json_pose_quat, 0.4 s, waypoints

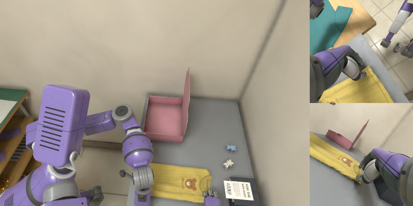R 627 -256 48, 24 48 -84, 39 75 54, 24, tips 15 27 124, 21 67 125, 4 67 125, -13 67 122. L 383 -129 49, 25 47 -84, 39 75 54, 23, tips 15 -28 124, 21 -66 125, 4 -66 125, -12 -67 121. Base. Camera 307 -447 1002, 26 62 -74, 93 -37 1
{"right": {"position": [0.627, -0.256, 0.048], "rotation": [0.064, 0.227, 0.933, 0.271], "gripper": 0.024, "thumb": [0.015, 0.027, 0.124], "index": [0.021, 0.067, 0.125], "middle": [0.004, 0.067, 0.125], "ring": [-0.013, 0.067, 0.122]}, "left": {"position": [0.383, -0.129, 0.049], "rotation": [0.069, 0.227, 0.933, 0.270], "gripper": 0.023, "thumb": [0.015, -0.028, 0.124], "index": [0.021, -0.066, 0.125], "middle": [0.004, -0.066, 0.125], "ring": [-0.012, -0.067, 0.121]}, "base": [0.000, 0.000, 0.000]}

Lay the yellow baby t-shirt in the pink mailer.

{"right": {"position": [0.623, -0.263, 0.074], "rotation": [0.055, 0.250, 0.942, 0.218], "gripper": 0.028, "thumb": [0.015, 0.025, 0.124], "index": [0.021, 0.069, 0.125], "middle": [0.004, 0.069, 0.125], "ring": [-0.013, 0.069, 0.122]}, "left": {"position": [0.384, -0.131, 0.073], "rotation": [0.050, 0.212, 0.951, 0.218], "gripper": 0.028, "thumb": [0.016, -0.027, 0.125], "index": [0.021, -0.067, 0.126], "middle": [0.004, -0.067, 0.124]}}
